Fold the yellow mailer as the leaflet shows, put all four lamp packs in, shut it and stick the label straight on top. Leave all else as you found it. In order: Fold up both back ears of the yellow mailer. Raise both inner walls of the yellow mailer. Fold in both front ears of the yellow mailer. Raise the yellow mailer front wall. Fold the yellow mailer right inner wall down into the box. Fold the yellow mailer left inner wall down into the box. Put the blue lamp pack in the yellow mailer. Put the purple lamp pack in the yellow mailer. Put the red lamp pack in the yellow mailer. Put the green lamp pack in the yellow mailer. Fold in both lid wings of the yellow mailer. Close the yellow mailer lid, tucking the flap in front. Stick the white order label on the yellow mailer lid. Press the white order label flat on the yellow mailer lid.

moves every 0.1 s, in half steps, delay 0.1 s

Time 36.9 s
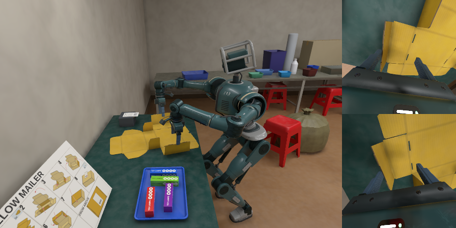C523 R478650589504598483526482405091e514609662 L502649503495598517474482595090e568610458

R501516502499500498500 L501518497502500499500
R490520536502500499500 L510522464498500497500
R486524551504500499500 L513526448496500498500
R485526553506500501500 L514528445496500498500
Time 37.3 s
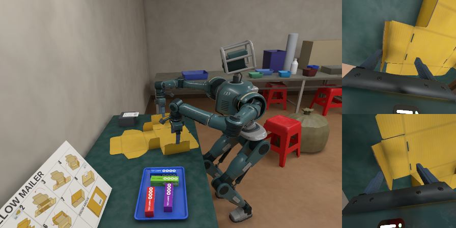C523 R478650590503599484526484405090e514609662 L502649502495599516474484595090e568610458

R485516553506500501500 L515518447495500496500
R493502551506502501500 L521502452493500497500
R533492535506500501500 L546490486
R577490513e524490539 L573490526497500499500e542492476
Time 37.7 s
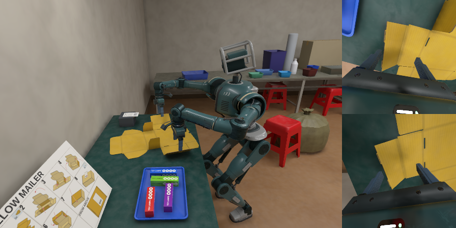C523 R476653603502599490526489404090e518610670 L507652490498599510474489596090e576611453

R594496499503500501500e522492533 L580496547497500499500e537492480
R588506491e516500523 L574504552497500499500e525498488
R576520480504500499500e504504507 L557520556496500498500e507504496
R564530469504500499500 L540530560e489506505
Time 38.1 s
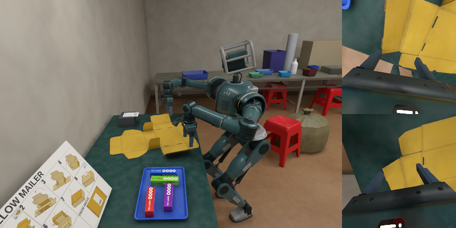C523 R493653602502600491526491404090e521610676 L521652499497600508474491596090e582610450

R547536463503500501500 L521536556499500498500
R533538463503500501500 L511538548496500498500
R520532469 L503530537
R511524481502500499500 L501524523
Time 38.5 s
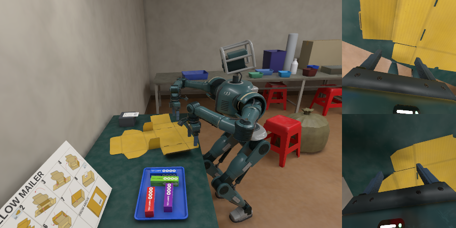C523 R504660595501600494526494404090e519611672 L527659511498600505474494596090e577612452

R506526491 L501526512
R502530496 L499532503
R500528500 L500530500
R498524501 L500524500
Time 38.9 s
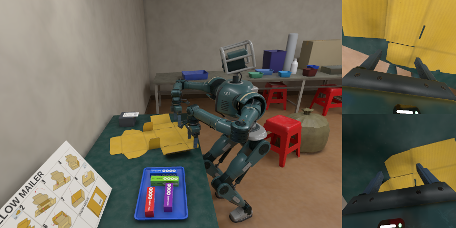C523 R506666592501600495526495404090e517614669 L527665514499600505474495596090e575614453

R498520501 L500518500
R500516500 L500516500
hold
hold
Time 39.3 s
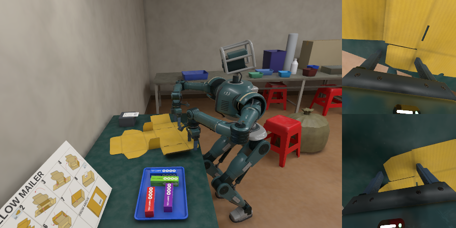C523 R506670593501600495526495404090e517616669 L527669514498600505474495596090e575616453

R501506487 L493506512
R503504476 L490506524
R505504472 L489504527
R505504479 L493504522
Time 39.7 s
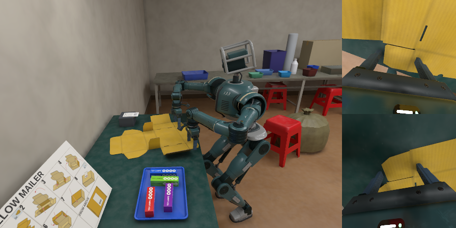C523 R506670591501600496526496403091e516616667 L527669516499600503473497596091e573616455

R504500485 L496502515
R504498485 L496498515
R505492482 L497492517
R505486482 L495488518
